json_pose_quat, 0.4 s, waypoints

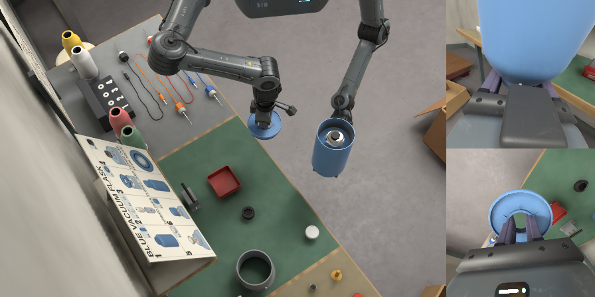R 372 -92 242, -4 -2 -100, 97 -26 -3, 24. L 477 118 56, 92 -39 0, -39 -92 1, 68. Camera 1210 -149 1627, -48 -6 -88, 4 100 -9
{"right": {"position": [0.372, -0.092, 0.242], "rotation": [0.003, -0.792, -0.610, 0.020], "gripper": 0.024}, "left": {"position": [0.477, 0.118, 0.056], "rotation": [0.145, 0.695, -0.136, 0.691], "gripper": 0.068}}

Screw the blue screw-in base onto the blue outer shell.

{"right": {"position": [0.390, -0.009, 0.317], "rotation": [0.008, -0.555, -0.832, 0.023], "gripper": 0.040}, "left": {"position": [0.476, 0.120, 0.034], "rotation": [0.154, 0.690, -0.139, 0.693], "gripper": 0.059}}
